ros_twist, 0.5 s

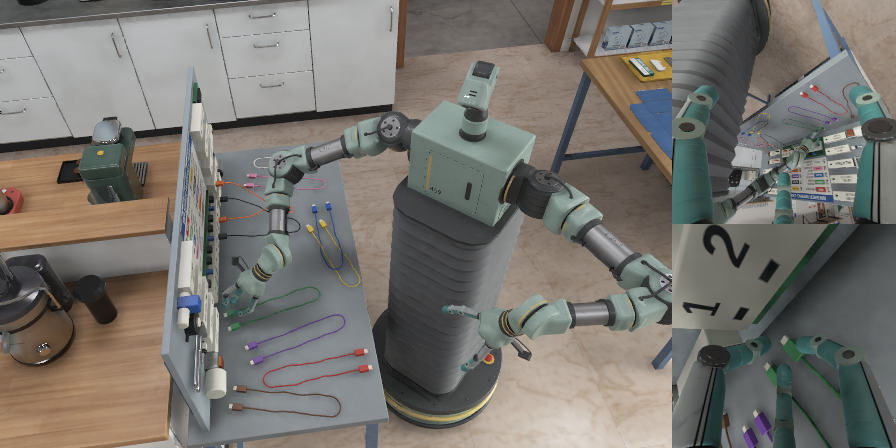R 579 -455 40, 60 -36 -71, -61 37 -70, 32, tips 0 -24 147, 21 12 147, -20 12 146. L 383 231 285, -2 -53 -85, 88 39 -27, 142, tips 0 82 147, 71 -41 147, -71 -41 147. Base. Camera 1120 437 1491, -51 -43 -74, -61 79 -4

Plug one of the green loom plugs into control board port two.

right_twist: {linear: {x: 0.002, y: -0.001, z: -0.035}, angular: {x: 0.00, y: 0.00, z: 0.00}}
right_gripper: {position: 0.032}
right_thumb: {thumb_x: 0.000, thumb_y: 0.000, thumb_z: 0.000}
right_index: {index_x: 0.000, index_y: 0.000, index_z: 0.000}
right_middle: {middle_x: 0.000, middle_y: 0.000, middle_z: 0.000}
left_twist: {linear: {x: 0.000, y: 0.000, z: 0.000}, angular: {x: 0.00, y: 0.00, z: 0.00}}
left_gripper: {position: 0.142}
left_thumb: {thumb_x: 0.000, thumb_y: 0.000, thumb_z: 0.000}
left_index: {index_x: 0.000, index_y: 0.000, index_z: 0.000}
left_middle: {middle_x: 0.000, middle_y: 0.000, middle_z: 0.000}
cmd_vel: {linear: {x: 0.000, y: 0.000}, angular: {z: 0.000}}
